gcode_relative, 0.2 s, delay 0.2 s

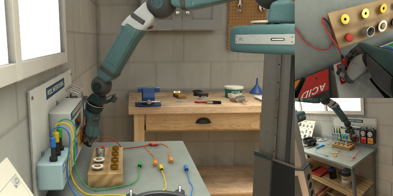R 465 -524 83, 16 -80 -58, 18 60 -78, 0, tips 22 38 105, 18 60 107, 6 45 63. Base. Camera 929 742 463, -50 -85 -17, -86 51 0

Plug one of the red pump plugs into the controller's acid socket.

G91 G1 X-6.4 Y5.9 Z-1.0 A-1.7 B-3.0 C-3.4 S0.0
